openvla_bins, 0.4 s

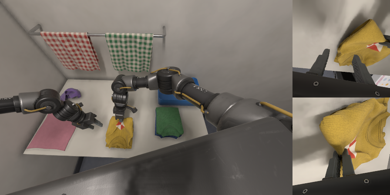R -167 148 720, -14 73 67, 0 68 -73, 7. L -302 173 654, 31 55 78, 94 -28 -17, 51. Base. Head -15 56. Camera 760, 0 -56 -83

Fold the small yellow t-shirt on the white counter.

132 108 82 120 124 128 11 128 128 128 128 128 128 117 128 128 128 128 128
